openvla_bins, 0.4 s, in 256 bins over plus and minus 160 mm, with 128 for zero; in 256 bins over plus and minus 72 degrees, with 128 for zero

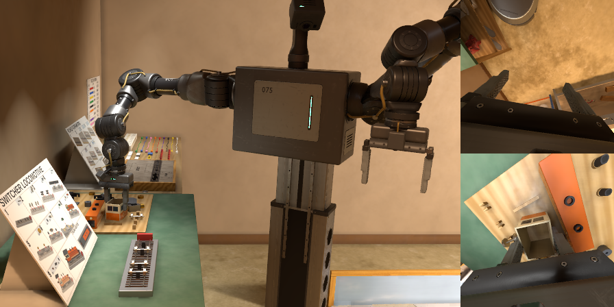R -402 187 1678, -3 98 21, -99 -7 15, 53. L 350 61 1015, -4 98 21, 89 13 -44, 110. Base. Camera 605, 4 -98 -21

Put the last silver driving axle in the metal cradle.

127 134 129 128 128 128 149 128 128 128 128 128 128 255 128 128 128
